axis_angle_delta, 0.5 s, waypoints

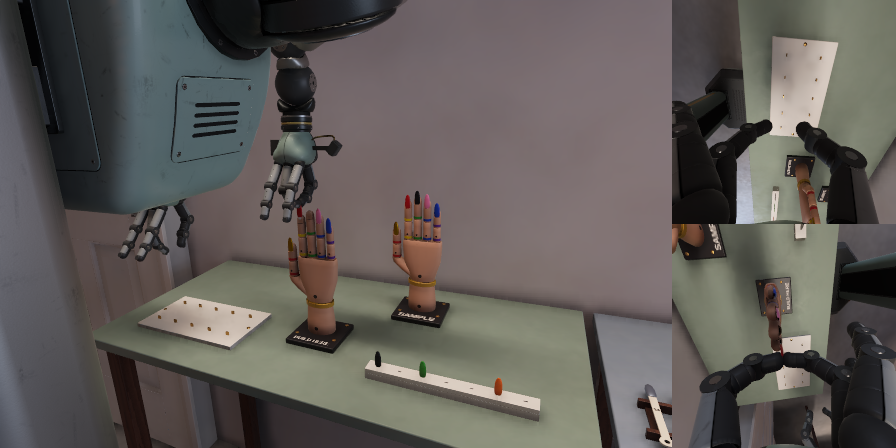R 447 32 278, -10 0 -100, -100 1 10, 0, tips 0 -9 128, 23 77 145, 0 6 130, -23 81 144. L 366 300 202, 0 0 -100, 100 -1 0, 27, tips 0 23 145, 23 -101 131, 0 -21 147, -23 -100 131. Base. Camera -251 -394 473, 86 43 -27, 43 -90 -5

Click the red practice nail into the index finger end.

right position: 0.0 0.0 -1.1; rotation: -0.62 0.77 0.13 0.2; gripper: 0.0; thumb: 0.0 1.4 -0.9; index: 0.0 0.0 0.0; middle: 0.0 -2.1 -1.7; ring: 0.0 0.0 0.0
left position: 0.0 0.0 0.0; gripper: 2.7; thumb: 0.0 0.0 0.0; index: 0.0 -0.2 -0.2; middle: 0.0 0.0 0.0; ring: 0.0 -0.3 -0.3
base: 0.0 0.0 0.0
